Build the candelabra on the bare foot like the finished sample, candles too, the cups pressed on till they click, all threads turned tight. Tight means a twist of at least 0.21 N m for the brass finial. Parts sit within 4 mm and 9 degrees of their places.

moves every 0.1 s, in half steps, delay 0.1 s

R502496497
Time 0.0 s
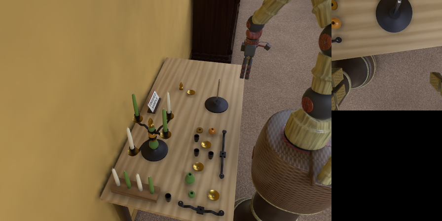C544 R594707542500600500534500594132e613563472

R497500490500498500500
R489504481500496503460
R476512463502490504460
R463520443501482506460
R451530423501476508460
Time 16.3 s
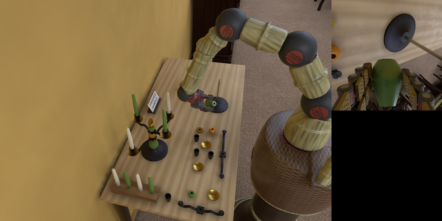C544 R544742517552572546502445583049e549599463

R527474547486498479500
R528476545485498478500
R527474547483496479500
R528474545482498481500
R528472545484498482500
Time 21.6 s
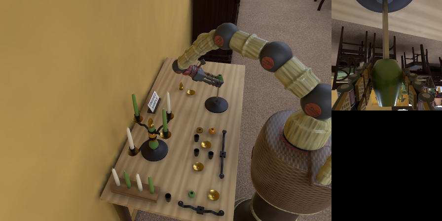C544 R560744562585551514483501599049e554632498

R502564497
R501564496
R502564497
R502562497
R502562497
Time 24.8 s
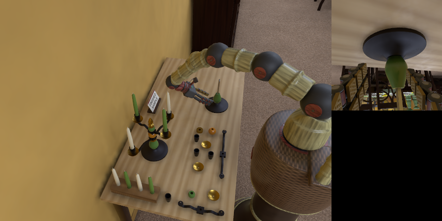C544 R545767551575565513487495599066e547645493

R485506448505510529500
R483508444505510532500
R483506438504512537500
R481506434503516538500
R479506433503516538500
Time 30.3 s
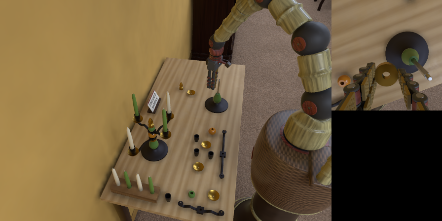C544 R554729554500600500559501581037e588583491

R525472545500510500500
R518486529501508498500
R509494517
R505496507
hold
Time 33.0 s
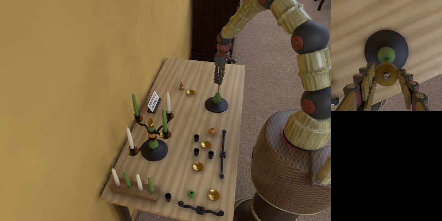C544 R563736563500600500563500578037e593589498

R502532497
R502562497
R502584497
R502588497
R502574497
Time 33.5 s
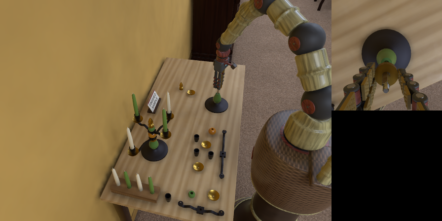C544 R563750563500600499563500578037e590600504

R502544497
R502520497502500501516
hold
R502498497
hold
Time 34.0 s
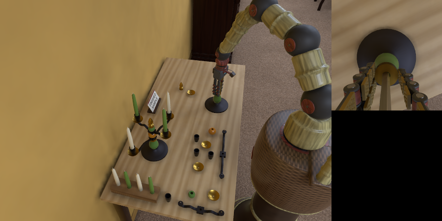C544 R563759563500600500563500578037e589605507

hold
hold
hold
hold
hold
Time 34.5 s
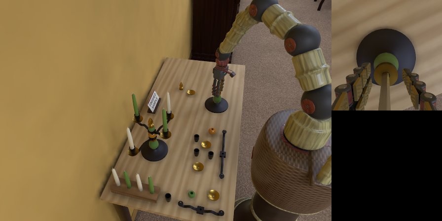C544 R564759563500600500563500578053e589605507

hold
R502486497
R502472497
R501446498
R500426497
R501408498
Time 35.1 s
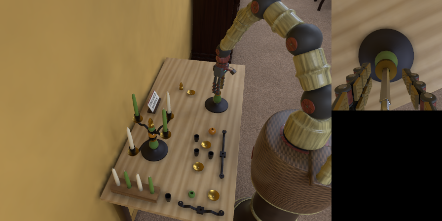C544 R564748563500600500563500578053e591598503

R502404497
R501406498
R500414497
R498430499
R500444500
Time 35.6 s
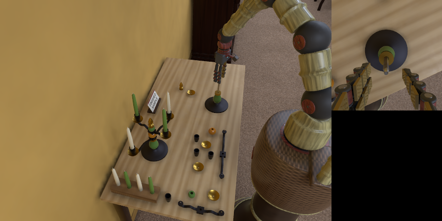C544 R563727562500600500563500578053e594584495

R501462498
R502476497
R502488497
hold
Re493502509
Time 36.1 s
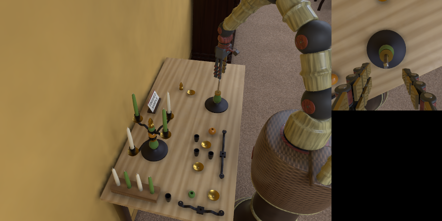C544 R564723563500600500563500578053e595582493

hold
hold
hold
B500495500
B499485500
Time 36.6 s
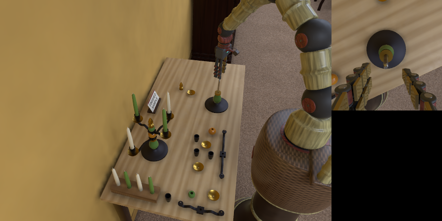C544 R564723563500600500563500578053e595581494

B499474500
B498465500
R505500504 B498457500
B498451500
B498447500
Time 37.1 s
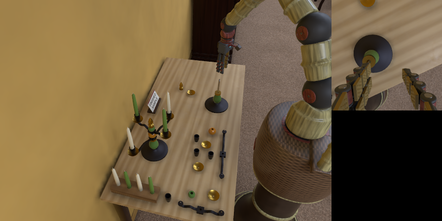C544 R571723580500600500563500578053e602581512

B497447500
B497449500
B498453500
B498459500
B498467500
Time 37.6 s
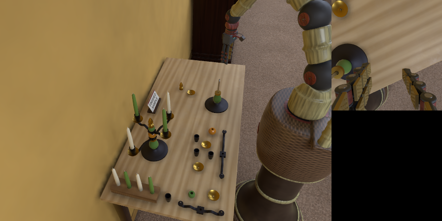C544 R581723604500600500563500578053e612581534

B499477500
B500489500
hold
hold
hold
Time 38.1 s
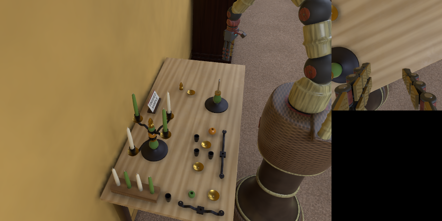C544 R582723608500600500563500578053e614580539

hold
hold
hold
hold
hold
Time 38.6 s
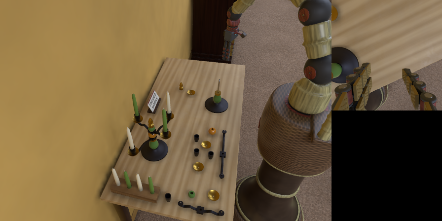C544 R583723609500600500563500578053e614581540

hold
hold
R492498491500496500500
R480498480500492500495
R467498458500482500500
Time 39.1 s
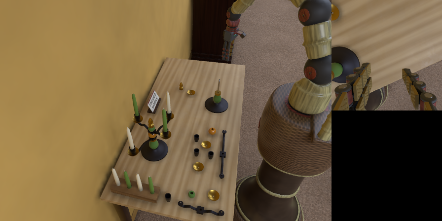C544 R580724607500600500560500580053e613581539

R457496438500474500500
R455496419502468501500
R459498407500464500500
R468500401499460502500
R473500402499460502500
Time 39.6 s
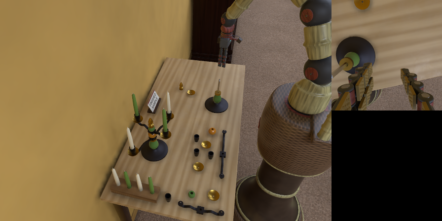C544 R570724587500600501535499594048e607575529

R477500403499460502500
R477500403500462500500
R479500400498462499500
R481500398497460500500
R485504399499460502500
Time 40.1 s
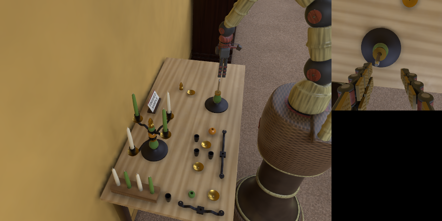C544 R565725562500600500500500600048e604569516

R488512399499462502500
R488524399500462500500
R488536399498460499500
R488544399497460500500
R489548400497462500500
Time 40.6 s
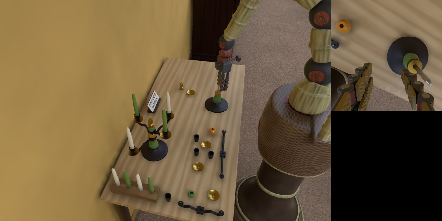C544 R562733536501600500466500594048e597570507

R492550400499462502500
R494552398499460502500
R494552398499460502500
R494550398499462502500
R495550399499462502500
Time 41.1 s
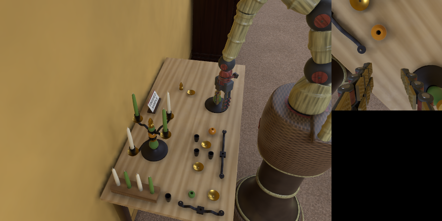C544 R560748508500600501433500574048e585577497

R495552399499460502500
R495552399499460502500
R497552401499462502500
R497550401499462502500
R497550401500462500500
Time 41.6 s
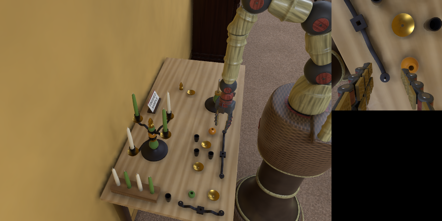C544 R559761484500600500413500549048e571588482

R497548406500464500500
R497544414500466500500
R500536429499472502500
R498528445499478502500
R500518464499484502500
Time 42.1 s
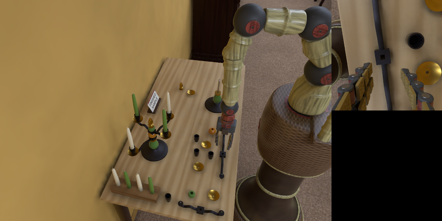C544 R559772463500600500403500524048e564598464

R499510482
R502502494499496502500
hold
hold
Re470504497
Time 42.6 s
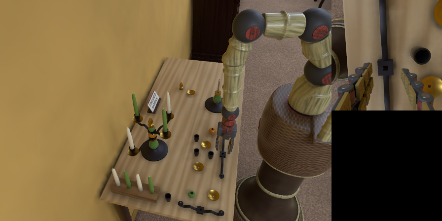C544 R559773460500600500402500519048e563600461

hold
hold
R503504500
R504512501
R506526502
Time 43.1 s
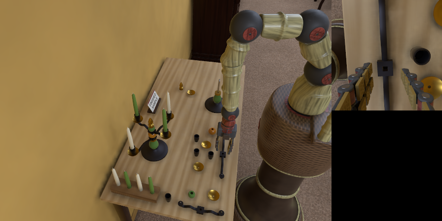C544 R559776460500600500402500519048e561601461

R503536502
R504540501
R503532500500500500460
R503520500500500500460
R502508501500500500460
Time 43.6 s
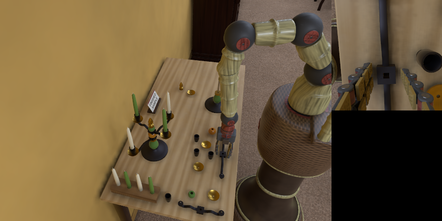C544 R559784460500600500402500519048e557610461

hold
Re485502503
R502498501499500502460
R502498501500500500464
hold
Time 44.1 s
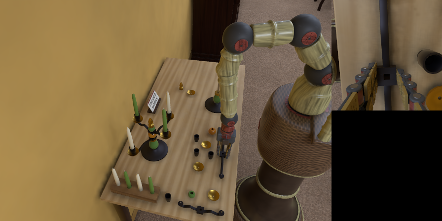C544 R559784460500600500402500519031e556611461

hold
hold
R503486502
R502470507
R504448521
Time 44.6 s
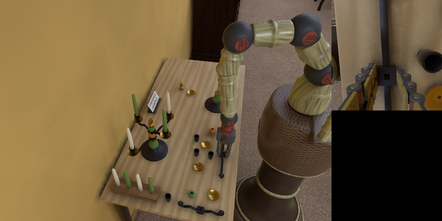C544 R559782461500600500402500519031e557609461

R506428541
R511420564
R510420581500502500500
R510428587
R507432585
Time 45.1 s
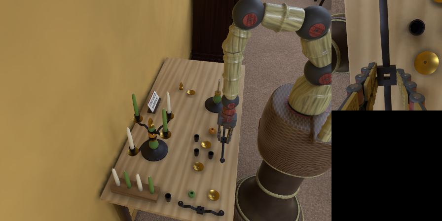C544 R561762479500600500402500520031e567591477

R509432583e560446560
R509426589500502500500
R510424594
R510424597
R510426597500502500500
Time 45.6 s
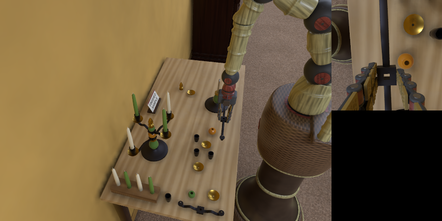C544 R562745503500600499402500521031e584575492

R510426597
R509428599501502498500
R511434600503502500500
R511446605503504500500
R512460611
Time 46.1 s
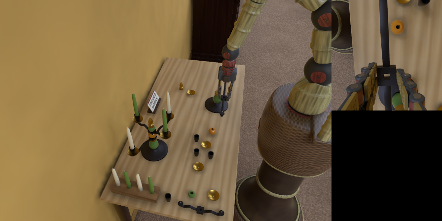C544 R564730525499600499403500523031e600566501

R511472613
R510482610501502498500
R509490596
R508496580
R506498553
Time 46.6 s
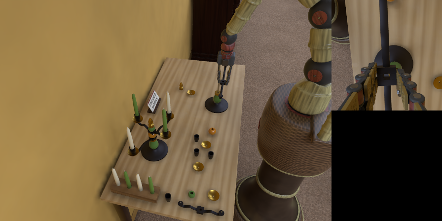C544 R566727552500600499403500524031e603568513

R504496531
R501496511
hold
hold
R495496509
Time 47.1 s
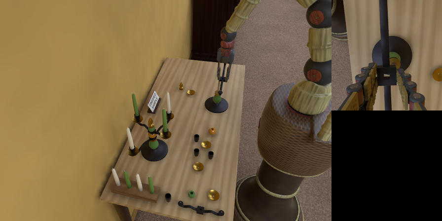C544 R567727556500600500403500524031e604569515

R490498520
R486498527500502500500
R489500524
R492500517
R496502505502500501500
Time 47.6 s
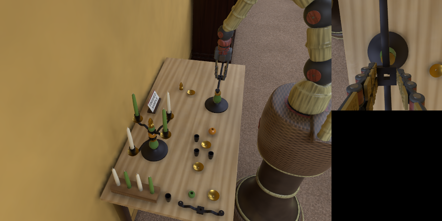C544 R564728562501600499403501525031e602572518

R500500500
R501500498
hold
hold
hold
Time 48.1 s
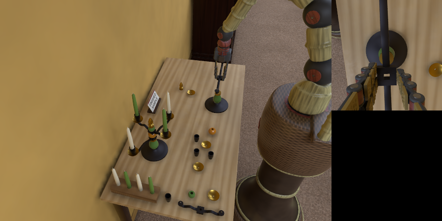C544 R563729563500600500403500525031e601572519

hold
R501496496
R502496494
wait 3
R501496498
R501498498
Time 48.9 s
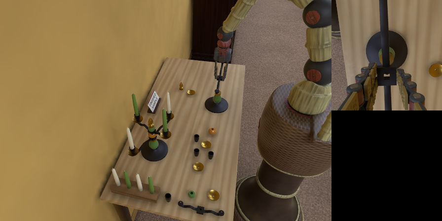C544 R563730562500600500403500525031e601573519

R500504497
R501508496
R502512497
R502514497
R501514498
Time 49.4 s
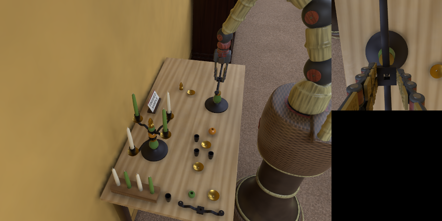C544 R563733562500600500403500525031e600575521

R501514498
hold
R502500497
hold
hold
R501510496
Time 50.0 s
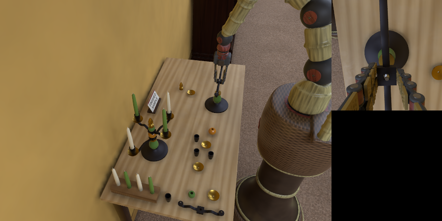C544 R563736562500600500403500525031e599576522

R500528497
R500556497
R501574498
R502576497
R502558497
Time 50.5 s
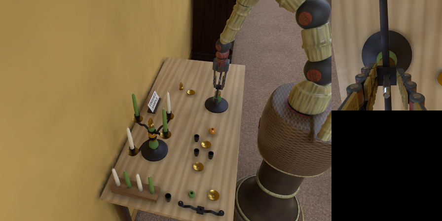C544 R563751562500600499403500525031e593587529

R504532495
R502514497500500500513
R501500498
hold
hold
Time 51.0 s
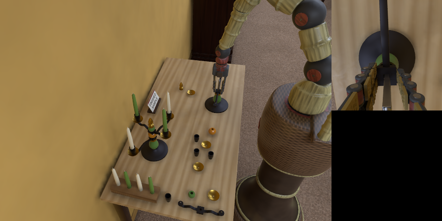C544 R563756562500600499403500525038e591591531

hold
hold
hold
hold
R501484496
R501468496
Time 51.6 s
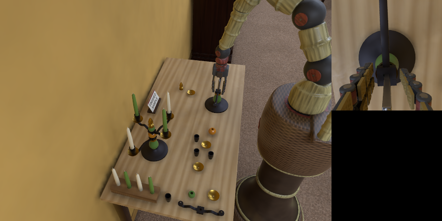C544 R563756562500600499403500525044e592591530

R501438498
R501416498
R500400497502502501500
R499400492500504500515
R496420482500512500500
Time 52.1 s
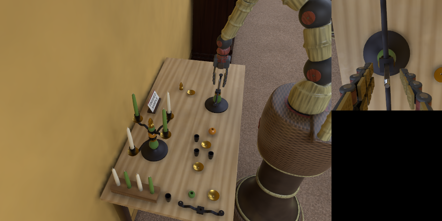C544 R563736562499600500403499526044e599576521

R495448471498520499500
R492480458498530499500
R486498453500536500500
R486510446500538500500
R488510445500538500500
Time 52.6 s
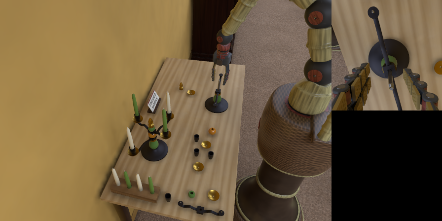C544 R560730552500600500414500550059e599571514

R490512444499540502500
R489512446499540502500
R488512447500540500500
R488512447498538499500
R488512447497538500500
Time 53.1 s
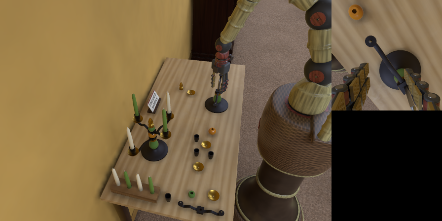C544 R557735537500600500439500579059e595572508

R487510449499538502500
R488510447500540500500
R489512446500540500500
R491512447499538502500
R490512449499538502500
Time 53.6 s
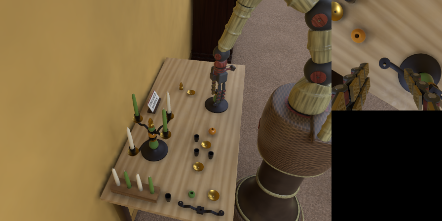C544 R554738525500600500467500594059e590573502

R488510450499538502500
R487514449500538500500
R490522449500540500500
R490534449499540502500
R490552451499536502500
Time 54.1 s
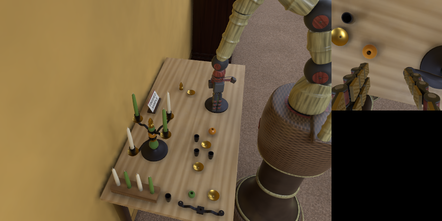C544 R551744511500600500502500600059e583577496

R492568455499534502500
R494580462499528502500
R495582471499524502500
R496572479499518502500
R500556484499512502500
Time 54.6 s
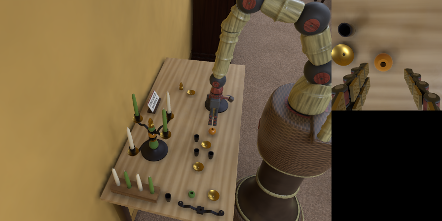C544 R548765502500600500527500596059e570593495

R502534491500508500500
R502518494
R501506498
hold
hold
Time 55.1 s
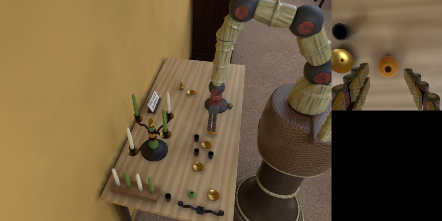C544 R549770501500600500529500596059e566598495

hold
hold
hold
R502498504
hold
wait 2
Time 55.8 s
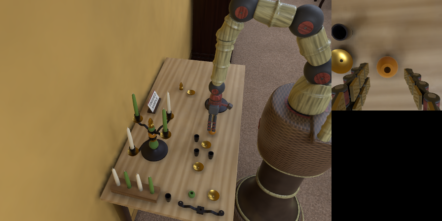C544 R548770501500600500529500596059e566598495

R504504501
R504514501
R506532502
R503544502
R503546502
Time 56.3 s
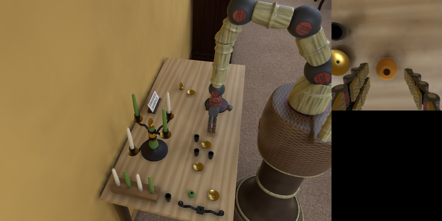C544 R549776501501600500529500596059e563604497

R502540501500500503476
R503526500
R503512500
hold
hold
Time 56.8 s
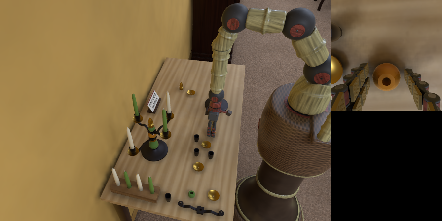C544 R549783501500600500529500596056e561610498

hold
hold
hold
hold
R502484501500502500500
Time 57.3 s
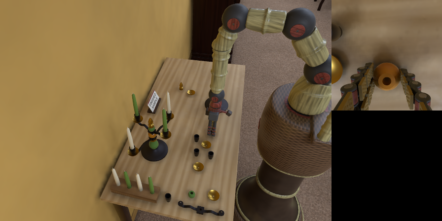C544 R549783501500600500529500596042e561610498

R503466502500502500504
R504436508500504500500
R506412515500508500500
R506394525500514500500
R508388532498520499500
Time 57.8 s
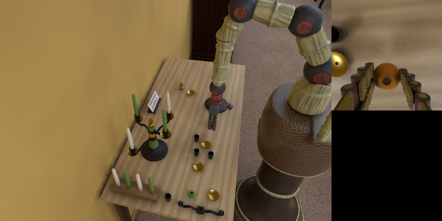C544 R549766504499600501535500594042e569594497

R506388541498524499500
R507396546500526497500
R508412555501532498500
R510430561501536498500
R512450565498540499500
